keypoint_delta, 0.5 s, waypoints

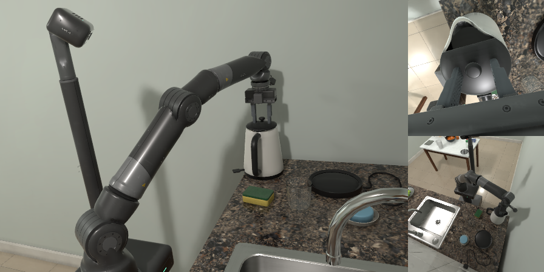R 179 439 1303, 0 100 0, 92 0 -38, 46. Camera 657, -4 35 94, 99 10 0

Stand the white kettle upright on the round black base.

R470477422506499510497501514
